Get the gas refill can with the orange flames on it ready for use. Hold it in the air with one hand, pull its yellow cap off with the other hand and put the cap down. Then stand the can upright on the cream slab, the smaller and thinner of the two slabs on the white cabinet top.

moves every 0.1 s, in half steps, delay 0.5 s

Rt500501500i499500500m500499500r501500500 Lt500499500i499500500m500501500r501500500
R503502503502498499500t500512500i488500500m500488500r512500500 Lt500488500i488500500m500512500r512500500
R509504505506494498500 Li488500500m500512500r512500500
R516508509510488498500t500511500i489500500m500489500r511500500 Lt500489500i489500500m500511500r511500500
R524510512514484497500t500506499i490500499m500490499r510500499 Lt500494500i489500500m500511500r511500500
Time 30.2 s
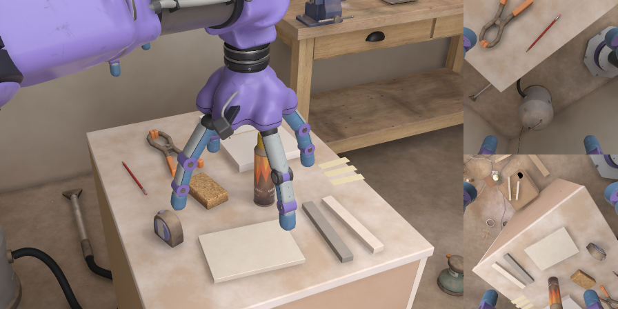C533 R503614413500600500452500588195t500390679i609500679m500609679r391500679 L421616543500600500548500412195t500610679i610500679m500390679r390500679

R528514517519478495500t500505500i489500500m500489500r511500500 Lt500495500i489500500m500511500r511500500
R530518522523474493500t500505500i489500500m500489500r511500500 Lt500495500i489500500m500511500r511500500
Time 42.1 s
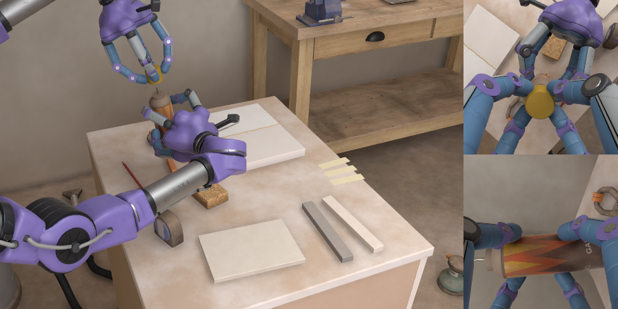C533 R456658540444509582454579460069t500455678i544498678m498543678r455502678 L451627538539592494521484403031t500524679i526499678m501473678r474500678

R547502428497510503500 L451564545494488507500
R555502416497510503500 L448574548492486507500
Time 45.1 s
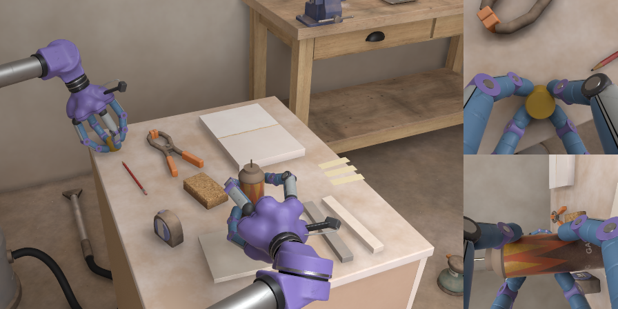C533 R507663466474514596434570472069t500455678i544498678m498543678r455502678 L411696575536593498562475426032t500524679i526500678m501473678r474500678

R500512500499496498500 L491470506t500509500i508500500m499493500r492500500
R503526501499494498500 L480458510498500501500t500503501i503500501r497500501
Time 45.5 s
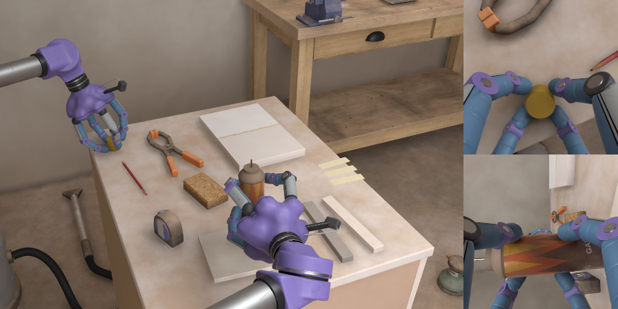C533 R507663466474514596434570472069t500455678i544498678m498543678r455502678 L411696575536593498562475426041t500530679i530500678m501469679r470500678

R501532502 L452426525497502503500
R500522500 L450418526
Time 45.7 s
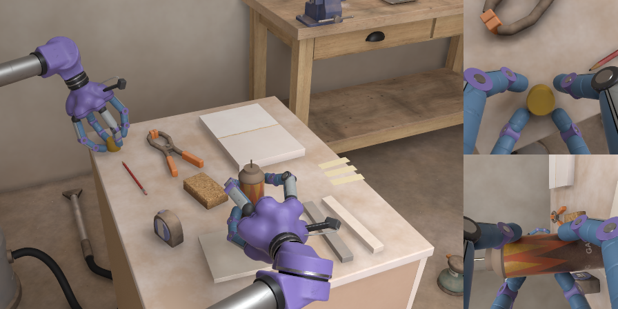C533 R507664466473514595435570471069t500455678i544498678m498543678r455502678 L411693576536593498562475426058t500539679i538500678m500461679r462500678

R499514498 L457424521498502501500
R500508500500500500500 L464438518498502501500
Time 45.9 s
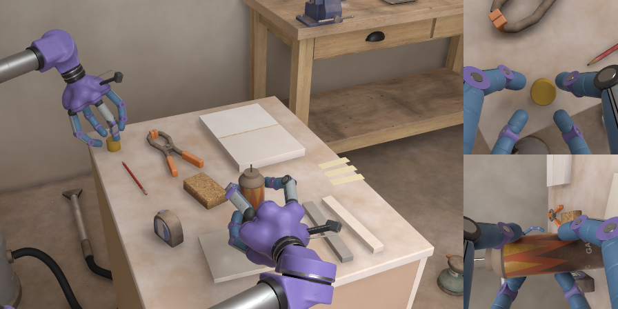C533 R508668466470514594436570469069t500455678i544498678m498543678r455502678 L408687577536593498563475426057t500538679i538500679m500462679r462500679

L474456515
R500506500 L480470510
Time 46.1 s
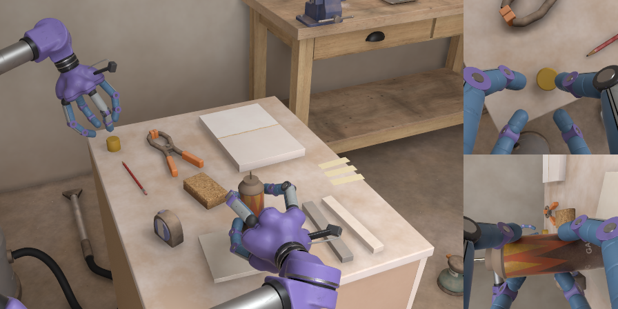C533 R508672466468516593438571467069t500455678i544498678m498543678r455502678 L403679580535594497563475426056t500538679i538500679m500462679r462500679

L491486506
L499494503
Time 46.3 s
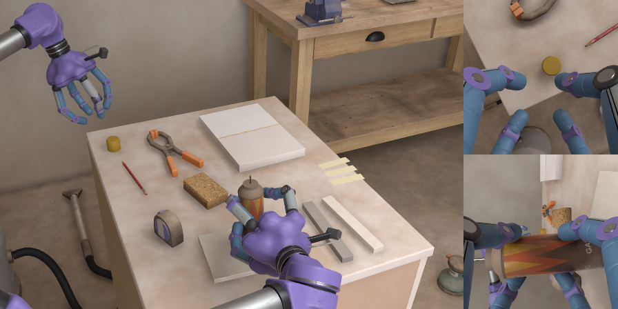C533 R507673466468515593438571467069t500454678i544498678m498543678r455502678 L398671582535594497562475426056t500538679i538500679m500462679r462500679

L500500500500502500500
Rt499509497i490509497r514490495 L500500500
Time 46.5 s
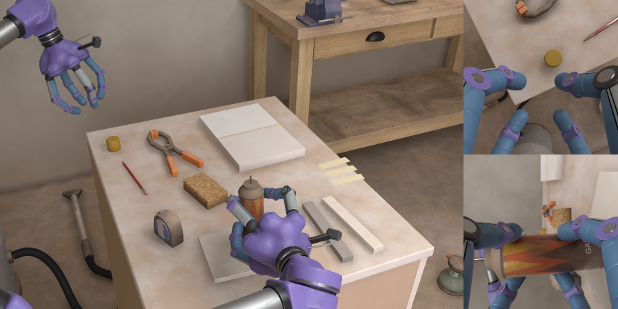C533 R507673466467515593438571467069t500454678i544498678m498543678r455502678 L395666584535594497562475426056t500538679i538500679m500462679r462500679

hold
Rt500505499i495504499m504495499r507496498
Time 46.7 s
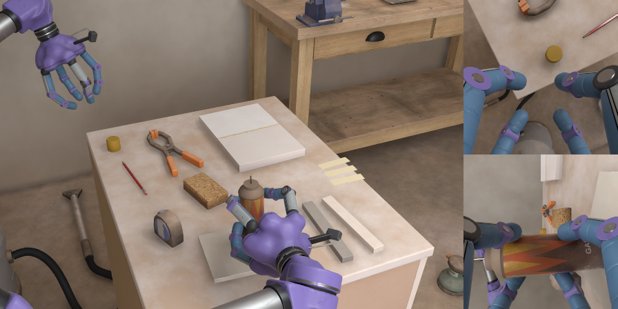C533 R508673466467515593438571467069t500454678i544498678m498543678r455502678 L394664585534594496562475426056t500538679i538500679m500462679r462500679

R500502500t500501500i500501500m500500501r500500501
Rt500498500i502500500m500502500r498500500
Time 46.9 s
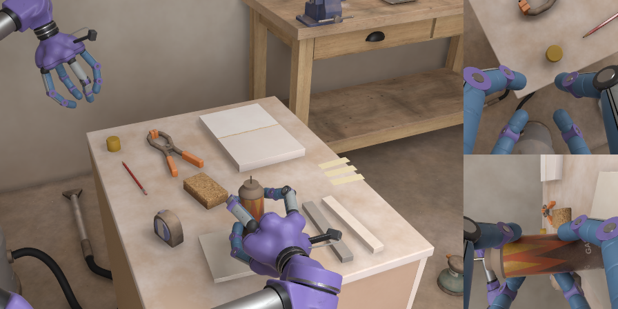C533 R508673466467515593438571467069t500454678i544498678m498543678r455502678 L394664584534594496561475425056t500538679i538500679m500462679r462500679

Rt500496500i504501500m501504500r496500500
Rt500489500i512502500m502512500r489498499
Rt500477499i525502500m503526500r477498499
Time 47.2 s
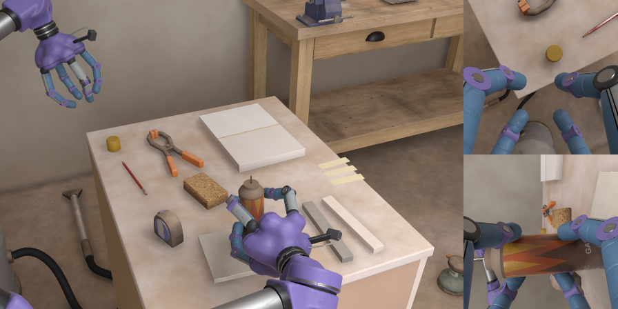C533 R508673466467515593438571467070t500454678i544498678m497543678r455502678 L394664585534594496561475425056t500538679i538500679m500462679r462500679

R502498493t500482500i520502501m503521501r481498500
R507498480t500490500m502513500r489499500
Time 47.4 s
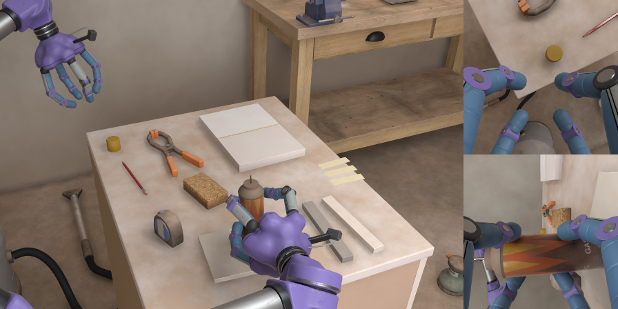C533 R508673466467515593438571467071t500453679i544497678m496544678r453503679 L394664585534594496561475425056t500538679i538500679m500462679r462500679

R513494463t500499500i503501500
R519486450t500501500
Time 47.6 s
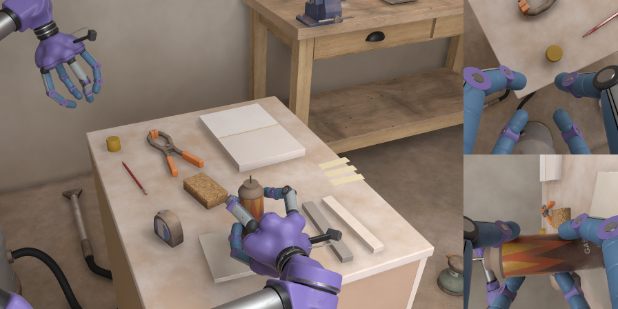C533 R508673466468516593438571466079t500449679i548498678m497547678r450502679 L394664585534594496561475425056t500538679i538500679m500462679r462500679

R522474435
R524460426
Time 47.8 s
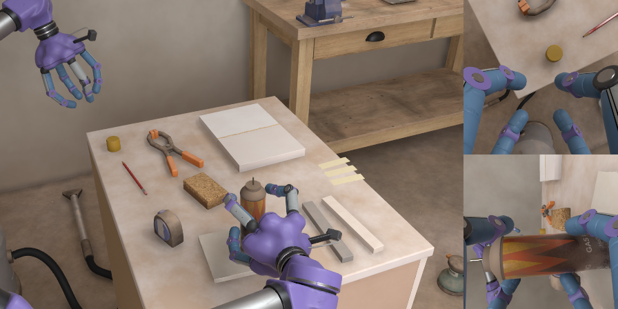C533 R508673466468516593438571466111t500433678i564499678m499564679r435501679 L394664585534594496561475425056t500538679i538500679m500462679r462500679

R525454428
R521454440
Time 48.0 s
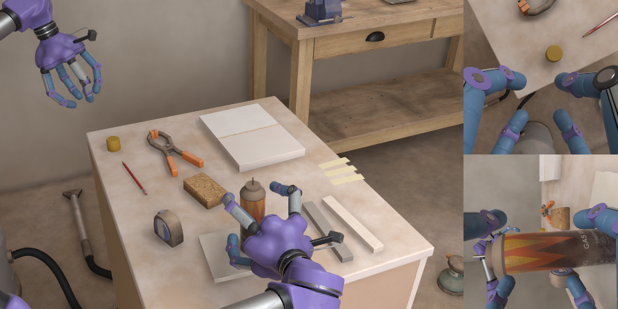C533 R509673462468516593438571467116t500432679i567500679m500567679r433500679 L394664585534594496561474425056t500538679i538500679m500462679r462500679

R515462455
R510472470
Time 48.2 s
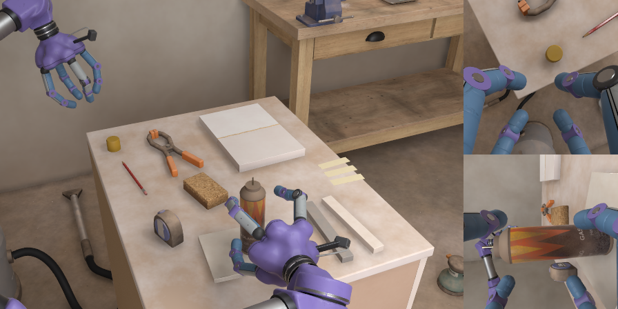C533 R511670455468516593438571467116t500432679i567500679m500567678r433500679 L394664585534594496561474425056t500538679i538500679m500462679r462500679

R506484483
R502492493
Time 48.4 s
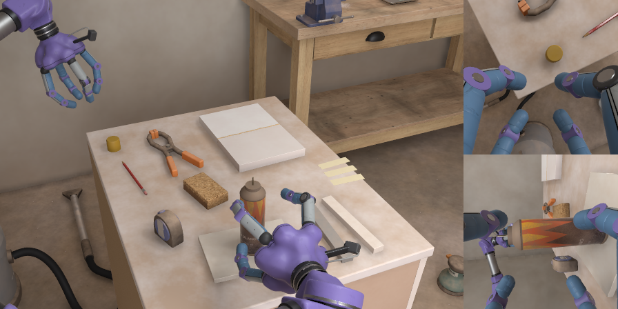C533 R514665447468516593438571466116t500432679i567500679m500567678r433500679 L394664584534594496561474425056t500538679i538500679m500462679r462500679

R499498498
hold
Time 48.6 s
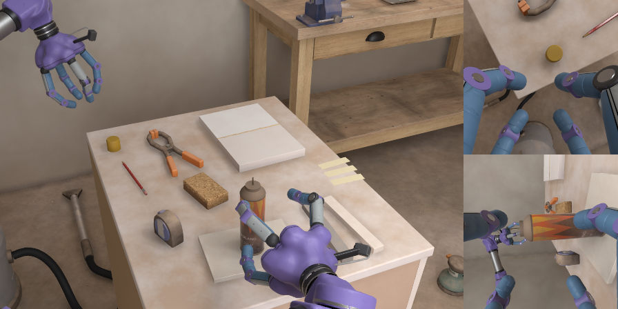C533 R516661443468516593438571466116t500432679i567500679m500567678r433500679 L394664585534594496561474425056t500538679i538500679m500462679r462500679

hold
hold
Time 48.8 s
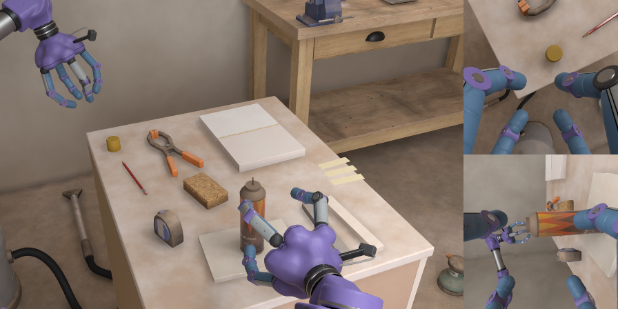C533 R517659440468516593438571466116t500432679i567500679m500567678r433500679 L394664585534594496561474425056t500538679i538500679m500462679r462500679

hold
hold
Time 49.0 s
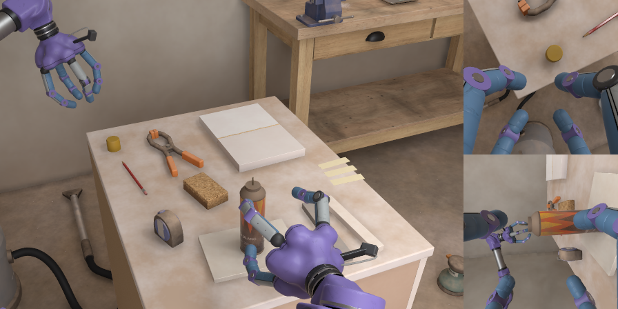C533 R516659440468516593438571466116t500432679i567500679m500567678r433500679 L394664585534594496561475425056t500538679i538500679m500462679r462500679

hold
hold
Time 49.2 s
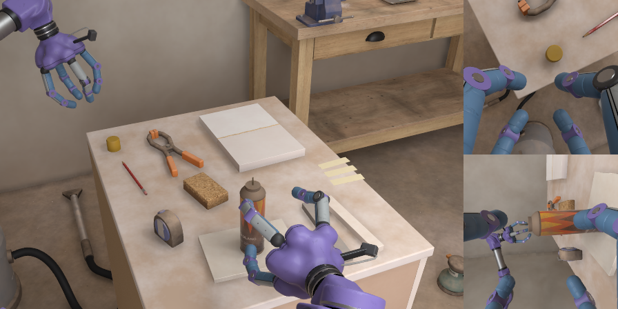C533 R517659440468516593438571466116t500432679i567500679m500567678r433500679 L394664585534594496561475425056t500538679i538500679m500462679r462500679

hold
hold
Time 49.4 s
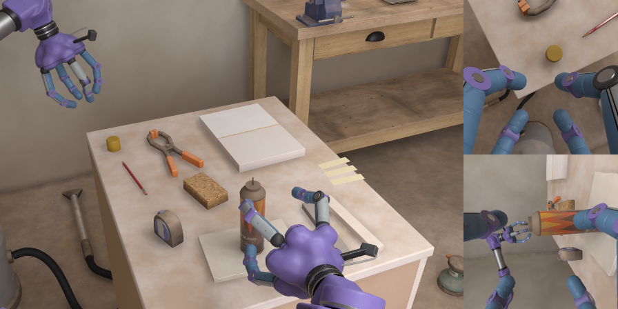C533 R517659440468516593438571466116t500432679i567500679m500567678r433500679 L394664585534594496561475425056t500538679i538500679m500462679r462500679

hold
hold
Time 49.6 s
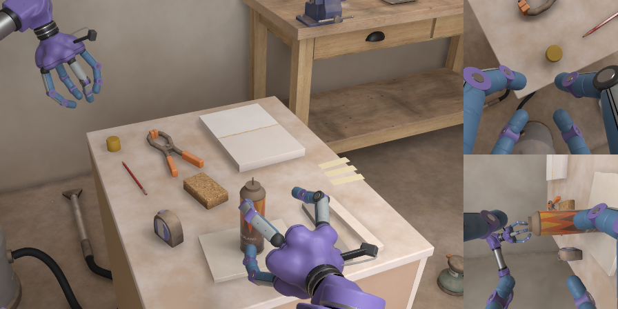C533 R517659440468516593438571466116t500432679i567500679m500567678r433500679 L394664585534594496561475425056t500538679i538500679m500462679r462500679

done
